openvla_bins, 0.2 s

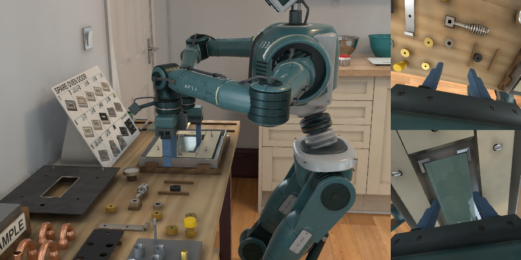R -31 40 1693, 2 96 28, -99 -3 15, 69. L -64 70 1304, 2 96 28, 15 -28 95, 53. Base. Camera 558, -2 -96 -28

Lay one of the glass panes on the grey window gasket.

128 132 129 128 128 128 138 128 128 128 128 128 128 123 128 128 128
